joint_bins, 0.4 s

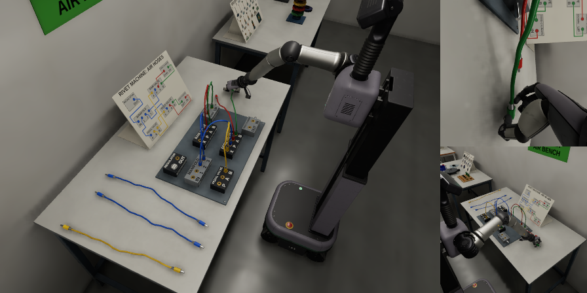R joints 104 -14 -15 76 23 12 -34, 631 -189 4, 13 -46 -88, 96 28 0, 15, tips 14 20 91, 14 59 92, 5 37 62, -8 34 56. Torso joints 824. Base. Camera 183 1124 1118, 23 -61 -76, -92 -40 4

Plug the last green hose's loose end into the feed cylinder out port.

129 129 129 130 127 128 128 25 128 132 128 128 124 128 128 128 128 128 128 128 128 128 128 128
